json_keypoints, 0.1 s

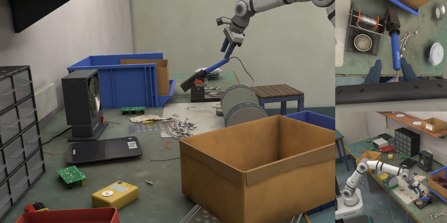R 670 -363 961, 46 -27 -85, 48 -73 49, 42. Camera 250 1390 1201, 36 -89 -27, -93 -36 -5
{"arm": {"points": [614.9, -331.4, 1063.2, 655.2, -340.8, 946.4, 684.7, -385.7, 976.4]}}

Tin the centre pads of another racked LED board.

{"arm": {"points": [618.0, -343.0, 1062.5, 660.2, -353.9, 946.5, 689.6, -398.1, 977.7]}}
